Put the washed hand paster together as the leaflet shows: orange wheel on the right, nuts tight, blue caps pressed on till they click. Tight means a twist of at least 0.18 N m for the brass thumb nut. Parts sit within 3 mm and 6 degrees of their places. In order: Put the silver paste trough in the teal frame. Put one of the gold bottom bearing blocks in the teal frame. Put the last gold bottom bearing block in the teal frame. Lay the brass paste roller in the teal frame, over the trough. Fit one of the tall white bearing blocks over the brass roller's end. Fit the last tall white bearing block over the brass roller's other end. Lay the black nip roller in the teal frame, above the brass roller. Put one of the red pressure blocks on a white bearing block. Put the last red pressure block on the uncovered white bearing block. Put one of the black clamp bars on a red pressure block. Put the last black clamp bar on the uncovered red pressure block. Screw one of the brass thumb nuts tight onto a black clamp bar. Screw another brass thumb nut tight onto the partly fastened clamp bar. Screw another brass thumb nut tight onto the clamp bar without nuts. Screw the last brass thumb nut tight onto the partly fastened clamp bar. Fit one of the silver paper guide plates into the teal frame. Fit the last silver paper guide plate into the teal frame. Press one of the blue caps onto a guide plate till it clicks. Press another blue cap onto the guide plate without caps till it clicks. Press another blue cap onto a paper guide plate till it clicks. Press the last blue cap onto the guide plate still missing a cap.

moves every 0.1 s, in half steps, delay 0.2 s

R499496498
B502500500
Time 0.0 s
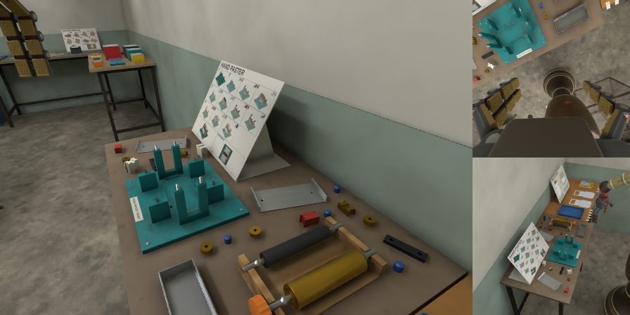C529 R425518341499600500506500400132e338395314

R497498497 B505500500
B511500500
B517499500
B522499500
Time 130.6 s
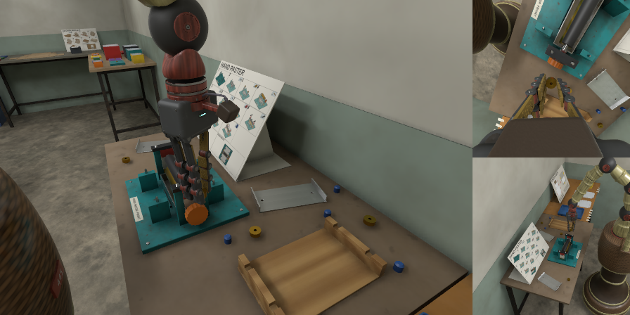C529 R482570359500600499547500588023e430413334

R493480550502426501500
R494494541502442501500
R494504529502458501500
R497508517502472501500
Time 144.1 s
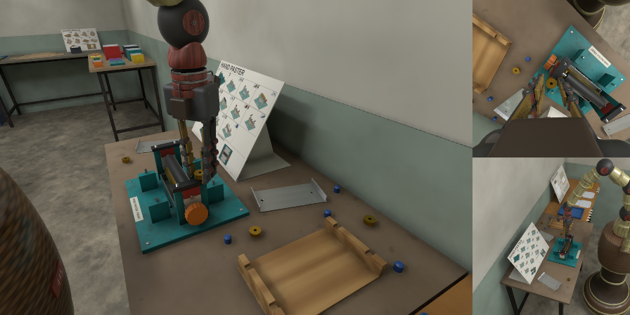C529 R480571374499600500405499531032e430415342

R499496497500390500500
R499498497502390501500
R499498497502392501500
R500496496500392500500
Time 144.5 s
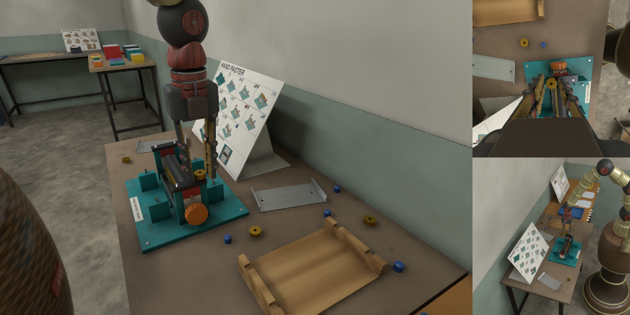C529 R480571374499600499413499451032e430415342

R500496496501390498500
R499496497500390500500
R499498497500390500500
R500498500500390500500
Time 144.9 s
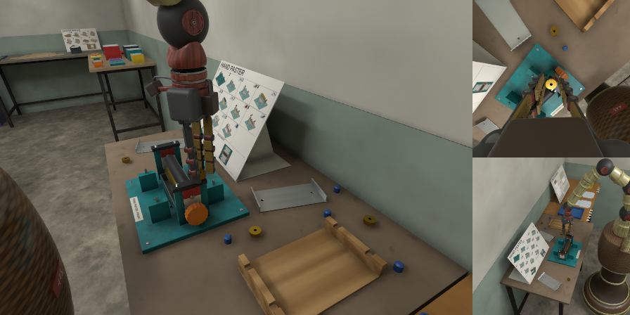C529 R480571374499600500477500403032e430414342

R501498498500390500500
R501496498500392500500
R498496499500392500500
R498496499500390500500
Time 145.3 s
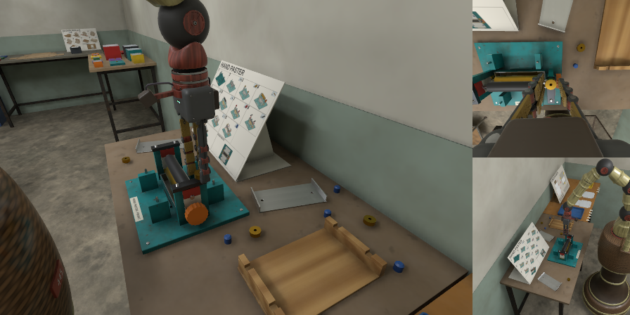C529 R481571374499600500556500417032e430415342

R498496499500390500500
R498496499500390500500
R498498499502390501500
R499498497502390501500
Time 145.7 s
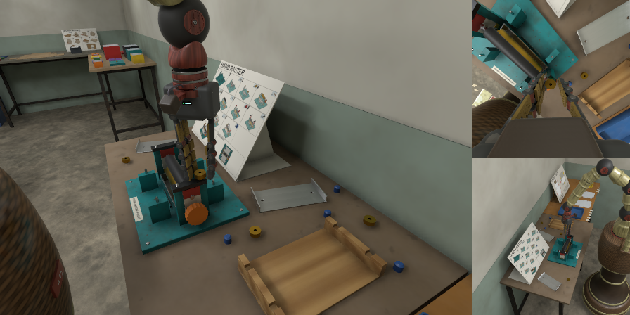C529 R481571374499600499599501484032e430415342

R499496497501392498500
R498496496501392498500
R497496498500390500500
R497498498500390500500
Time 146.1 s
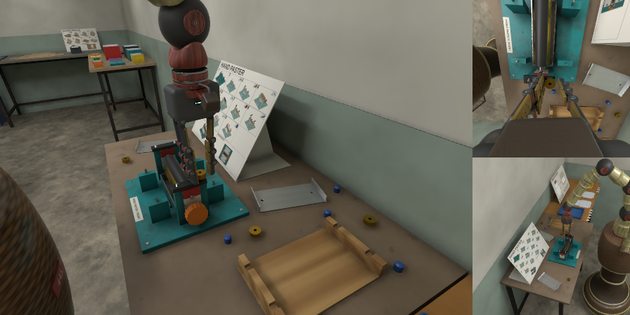C529 R481571375499600500579500561032e430415342

R498498499500390500500
R498496496500390500500
R499496497500398500500
R498496496500436500500
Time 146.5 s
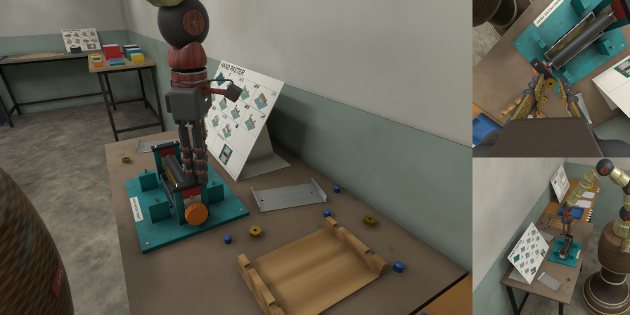C529 R480571375499600500508501600032e430415342

hold
hold
R498498499503500499481
hold
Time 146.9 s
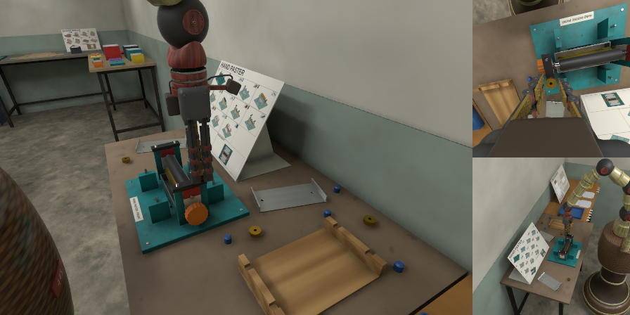C529 R480571374499600499470500595032e430415342

R499496497500500500500
hold
hold
hold
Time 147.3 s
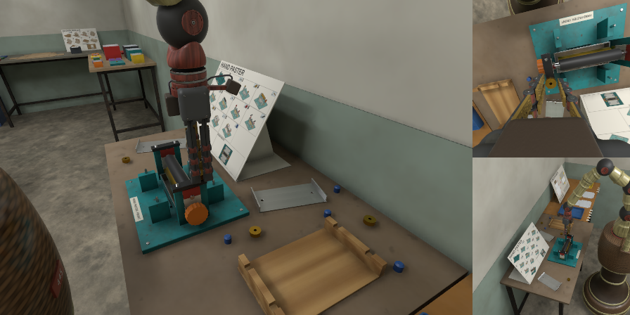C529 R480571374499600500470500595027e430414342

hold
hold
hold
hold
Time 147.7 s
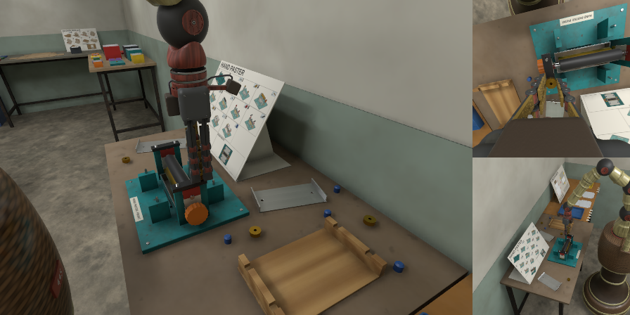C529 R480571374499600500470500595023e430415342

R500498500500508500500
R500498500500546500500
R500498500500588500500
R500498500500608500500
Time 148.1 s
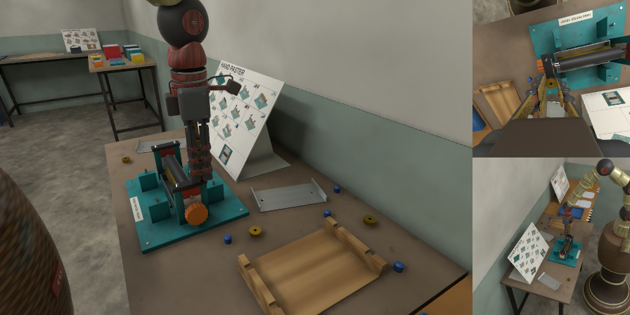C529 R480571374499600500476500597023e430415342

R500498500500610500500
R501498498500610500500
R501498498500610500500
R501498498500612500500
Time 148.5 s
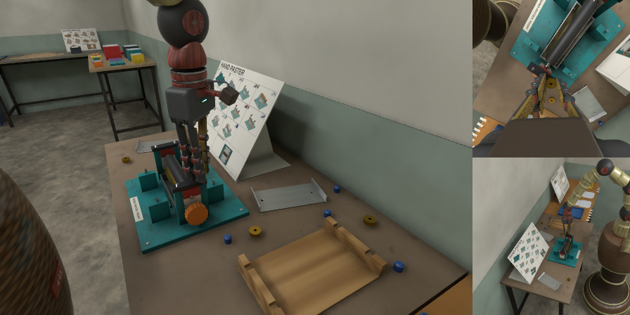C529 R480571374499600500551501586023e430415342

R501498498500612500500
R501498498500612500500
R501498498500612500500
R501498498500610500500
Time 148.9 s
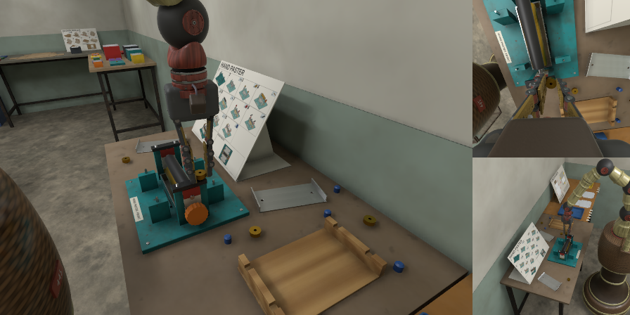C529 R480571374499600500598501521023e430415342

R501498498501610498500
R501498498501612498500
R501498498501612498500
R501498498500610500500
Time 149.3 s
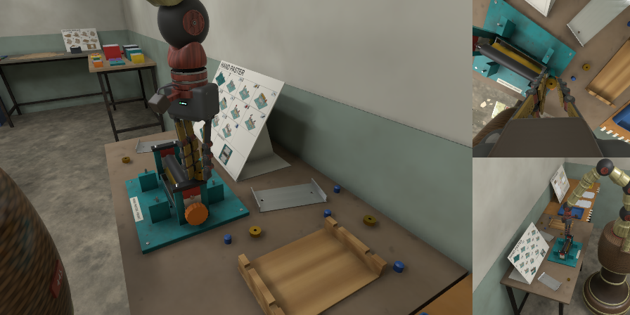C529 R480571374499600500582501443023e430415342

R501498498500610500500
R501498498501612498500
R501498498501612498500
R501498498501612498500
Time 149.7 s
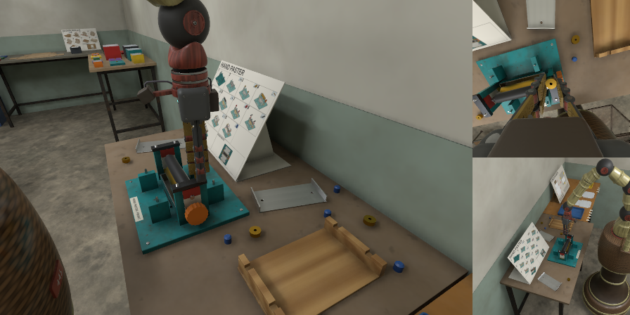C529 R480571374499600500514500401022e430415342

R499498497500612500500
R499498497500610500500
R499498497500610500500
R499498497500610500500
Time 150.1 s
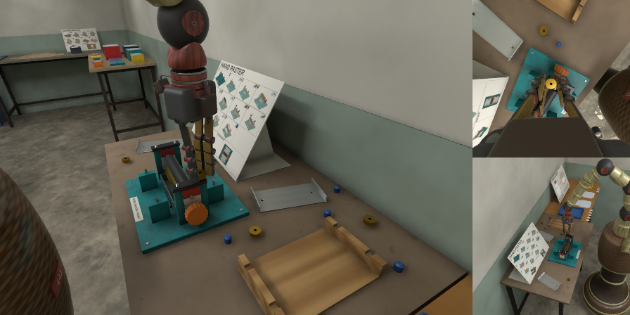C529 R480571374499600500436499423022e430415342

R499498497500610500500
R501498498500610500500
R500498500500610500500
R500498500500610500500
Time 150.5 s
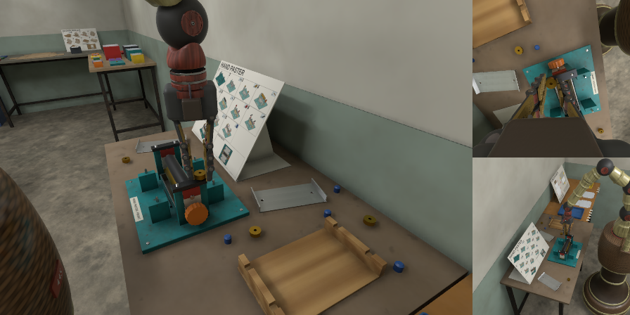C529 R480571374499600500400499494022e430415342

R500498500500602500510
R500498500500564500509
R501498498500524500500
hold
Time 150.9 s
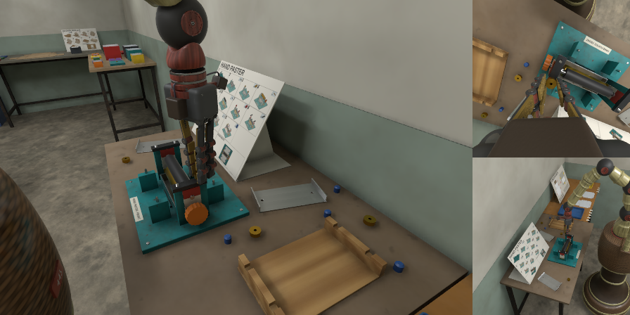C529 R480571374499600500424500565022e430415342

hold
hold
R497496498
hold
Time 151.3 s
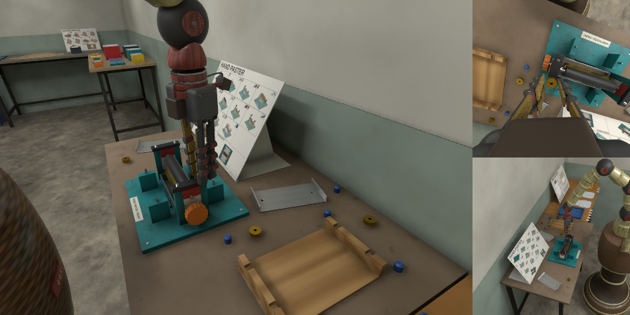C529 R480571374499600500427500568032e430415342

hold
hold
hold
R499498497500454500500
R499496497500408500500
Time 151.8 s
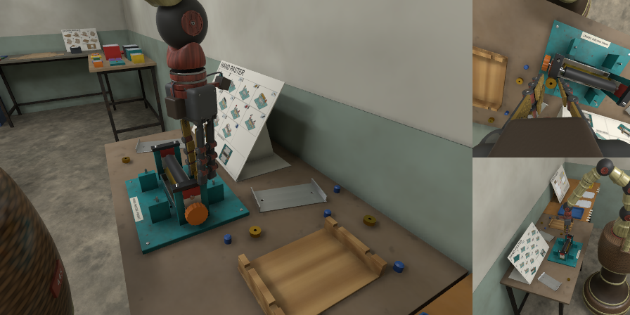C529 R480571374500600500427500568032e430414342

R499496497500392500500
R499496497500390500500
R499498494500390500500
R499498494500390500500
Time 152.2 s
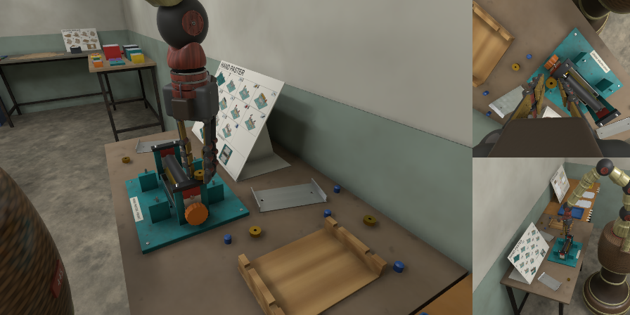C529 R480571374499600500402500521032e430415342

R499496497500390500500
R499496497500390500500
R499496497500392500500
R499498497500392500500
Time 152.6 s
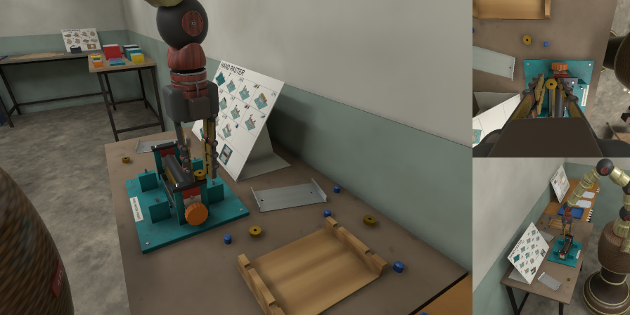C529 R480571374500600500418499442032e430415342

R501498498500390500500
R501498498500390500500
R499496497500390500500
R499496497500390500500
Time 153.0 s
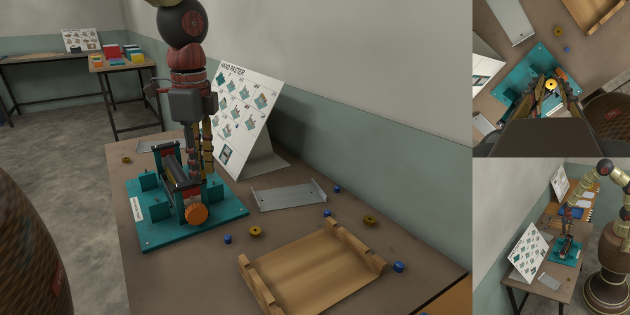C529 R480571374500600500487500401032e430415342

R499496497500392500500
R500496500500392500500
R500498500500390500500
R498498499500390500500
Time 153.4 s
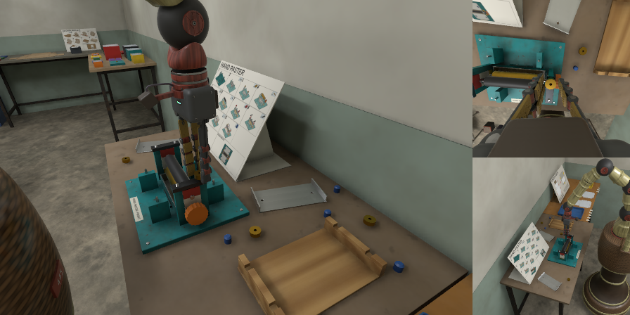C529 R481571374500600500564500423032e430415342

R498496499500390500500
R498496499500390500500
R499496497500390500500
R498498496500390500500
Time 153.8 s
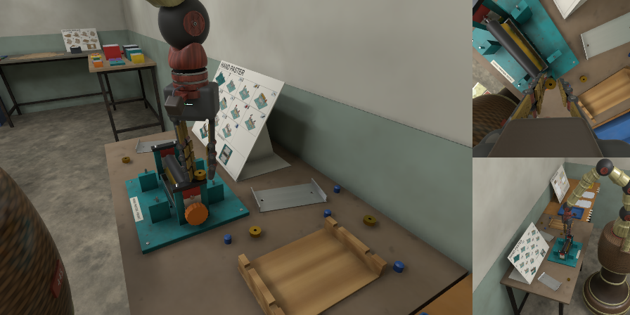C529 R481571374499600500600501494032e430415342

R498496499500392500500
R497496498500392500500
R498496499502390501500
R498498496502390501500
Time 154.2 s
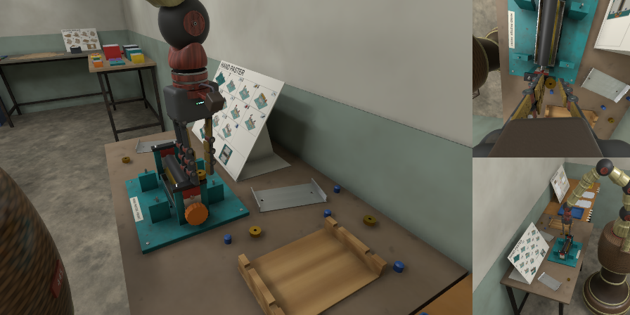C529 R480571374499600499572501569032e430415342

R498498496501390498500
R498496496501398498500
R498496499500436500500
hold
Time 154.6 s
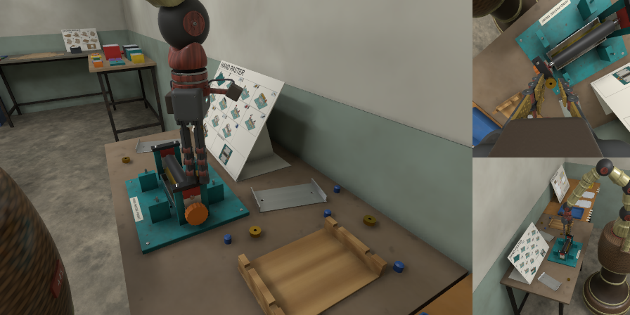C529 R480571374499600500498500600032e430415342

hold
R499496497500500500481
hold
hold
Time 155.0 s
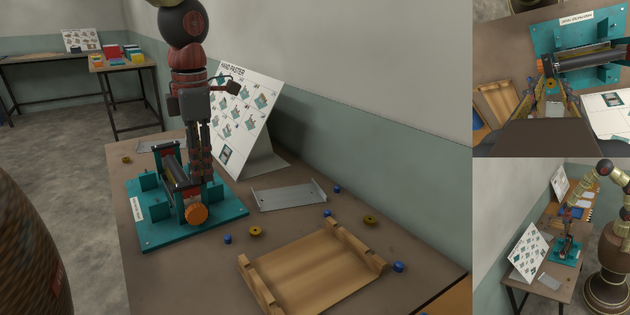C529 R480571375499600500470500595032e430415342

hold
hold
hold
hold
hold
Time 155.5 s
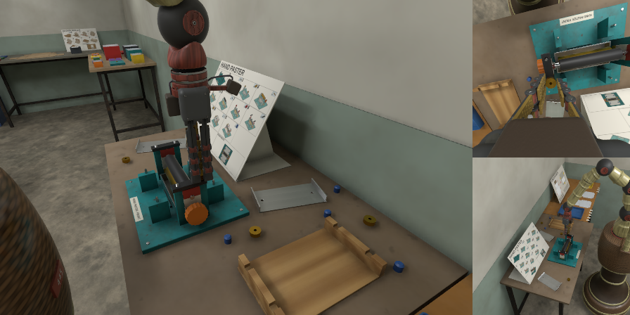C529 R480571374499600499470500595024e430415342

hold
hold
R498498499501508498500
R498498499501546498500
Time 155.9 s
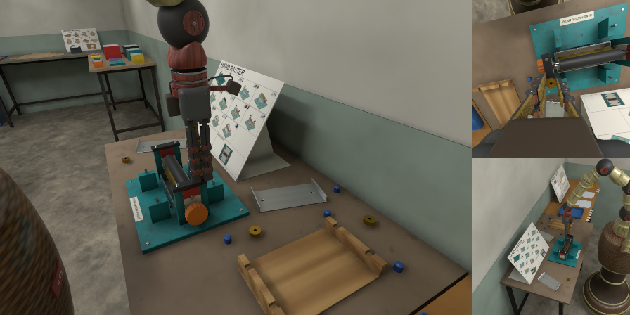C529 R480571374499600499470500595023e430415342

R498498499500586500500
R498498499502606501500
R500498500502610501500
R500498500500612500500
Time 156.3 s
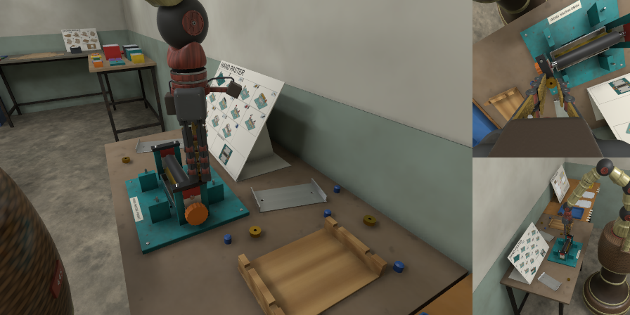C529 R480571374500600499502501600022e430415342

R500498500500612500500
R500498500500612500500
R500498500500610500500
R500498500501610498500
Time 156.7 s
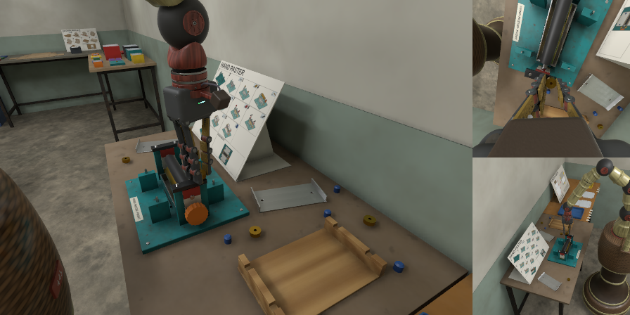C529 R480571374499600499575501566022e430415342

R502498501501612498500
R502498501501612498500
R503498499501610498500
R503498499501610498500
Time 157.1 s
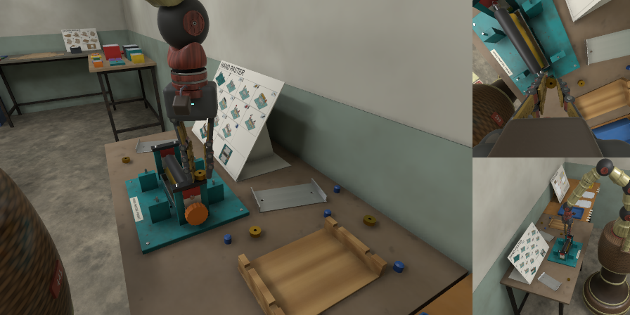C529 R480571374499600499600501490022e430415342

R503498499501612498500
R503498499501612498500
R503498499501610498500
R503498499501610498500
